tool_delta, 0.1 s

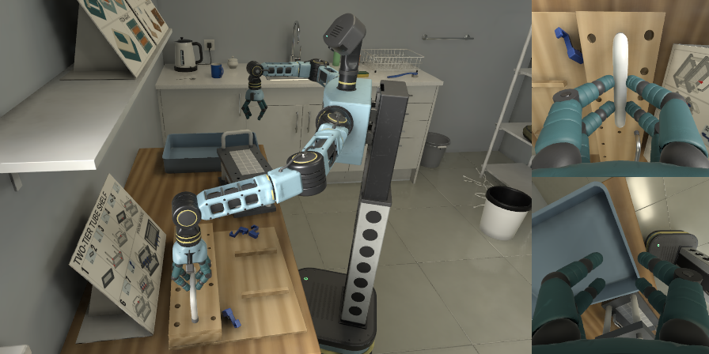R -40 644 1741, 0 100 0, 97 0 -24, 39, tips 18 -28 131, 19 28 131, -19 27 131, -19 -28 131. L -174 725 730, 0 100 -1, -98 0 -17, 10, tips 19 13 130, 19 -13 131, -19 -13 130, -19 13 130. Base. Camera 859, 1 49 87, 100 -2 0

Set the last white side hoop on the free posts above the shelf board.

R500500500500500500501i500500500m500500500r500500500 L496498477500499501490t500485493i500523488m500522489r500478489 B500500500
